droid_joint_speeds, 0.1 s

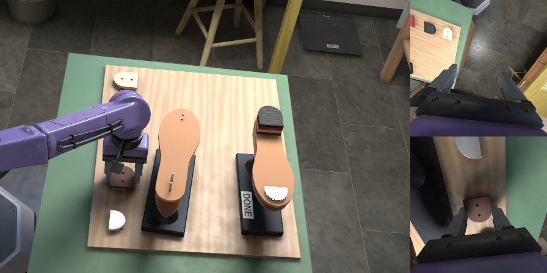R joints 144 59 33 109 85 91 105, 471 -321 30, 0 0 -100, -99 13 0, 53. L joints 144 1 22 32 46 -149 73, 556 188 354, 0 0 -100, 0 100 0, 94. Torso joints 653. Base. Camera 324 -1273 1250, 21 64 -74, 98 -16 14

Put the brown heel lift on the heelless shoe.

[0.13, 0.01, -0.01, 0.01, 0.01, 0.13, -0.06, 0.56, 0.01, 0.00, 0.00, 0.01, -0.01, 0.01, -0.01, 0.00, 0.000, 0.000, 0.000, 0.00]
